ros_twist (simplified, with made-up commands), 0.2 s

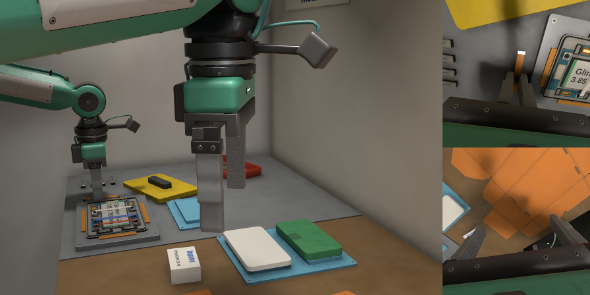R 530 11 194, 0 0 -100, 0 -100 0, 110. L 145 470 17, 1 0 -100, 47 -88 0, 10. Base. Camera 622 -423 353, -21 95 -24, 98 21 -3

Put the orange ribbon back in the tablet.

right_twist: {linear: {x: 0.000, y: 0.000, z: 0.000}, angular: {x: 0.00, y: 0.00, z: 0.00}}
right_gripper: {position: 0.110}
left_twist: {linear: {x: 0.016, y: -0.021, z: 0.093}, angular: {x: 0.00, y: 0.00, z: 0.00}}
left_gripper: {position: 0.007}
cmd_vel: {linear: {x: 0.000, y: 0.000}, angular: {z: 0.00}}
